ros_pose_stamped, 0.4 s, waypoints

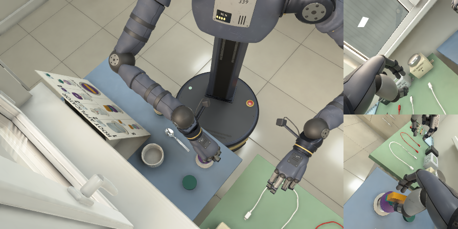R 484 40 107, 1 1 -100, 38 93 1, 29, tips 15 24 124, 23 68 125, 7 68 125, -10 41 64, -22 40 57. L 548 280 173, 53 -5 -85, -76 41 -50, 26, tips 14 -26 124, 23 -67 125, 6 -67 125, -10 -40 66, -21 -39 60. Base. Camera 809 60 1144, -38 -17 -91, -31 95 -5
right_pose: {position: {x: 0.4841, y: 0.0400, z: 0.1072}, orientation: {x: 0.192, y: 0.981, z: 0.005, w: 0.002}}
right_gripper: {position: 0.0288}
right_thumb: {thumb_x: 0.0147, thumb_y: 0.0242, thumb_z: 0.1239}
right_index: {index_x: 0.0234, index_y: 0.0678, index_z: 0.1253}
right_middle: {middle_x: 0.0069, middle_y: 0.0683, middle_z: 0.1252}
right_ring: {ring_x: -0.0098, ring_y: 0.0408, ring_z: 0.0638}
right_little: {little_x: -0.0218, little_y: 0.0401, little_z: 0.0573}
left_pose: {position: {x: 0.5482, y: 0.2797, z: 0.1728}, orientation: {x: -0.515, y: 0.811, z: -0.169, w: 0.221}}
left_gripper: {position: 0.0257}
left_thumb: {thumb_x: 0.0144, thumb_y: -0.0262, thumb_z: 0.1239}
left_index: {index_x: 0.0234, index_y: -0.0668, index_z: 0.1253}
left_middle: {middle_x: 0.0063, middle_y: -0.0671, middle_z: 0.1252}
left_ring: {ring_x: -0.0100, ring_y: -0.0404, ring_z: 0.0661}
left_little: {little_x: -0.0215, little_y: -0.0386, little_z: 0.0597}
base: {forward: 0.0000, left: 0.0000, turn_left: 0.000}

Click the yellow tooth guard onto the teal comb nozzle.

right_pose: {position: {x: 0.4841, y: 0.0400, z: 0.1092}, orientation: {x: 0.195, y: 0.981, z: 0.000, w: 0.001}}
right_gripper: {position: 0.0283}
right_thumb: {thumb_x: 0.0144, thumb_y: 0.0250, thumb_z: 0.1248}
right_index: {index_x: 0.0230, index_y: 0.0671, index_z: 0.1253}
right_middle: {middle_x: 0.0074, middle_y: 0.0684, middle_z: 0.1251}
right_ring: {ring_x: -0.0098, ring_y: 0.0408, ring_z: 0.0658}
right_little: {little_x: -0.0214, little_y: 0.0397, little_z: 0.0583}
left_pose: {position: {x: 0.5481, y: 0.2796, z: 0.1729}, orientation: {x: -0.515, y: 0.811, z: -0.169, w: 0.221}}
left_gripper: {position: 0.0259}
left_thumb: {thumb_x: 0.0145, thumb_y: -0.0260, thumb_z: 0.1240}
left_index: {index_x: 0.0234, index_y: -0.0669, index_z: 0.1253}
left_ring: {ring_x: -0.0101, ring_y: -0.0403, ring_z: 0.0654}
left_little: {little_x: -0.0213, little_y: -0.0386, little_z: 0.0597}
